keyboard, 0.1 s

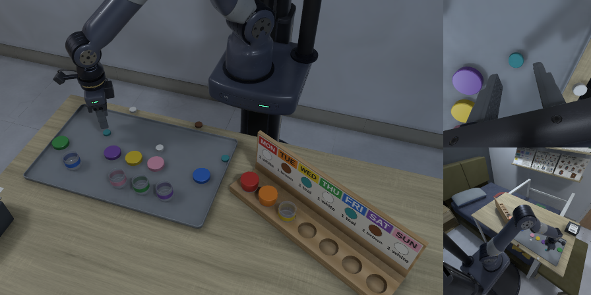R -338 808 854, 0 100 -1, -22 1 98, 40. Base. Camera 871, -1 74 68, 100 1 0

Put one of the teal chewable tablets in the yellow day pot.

> f5
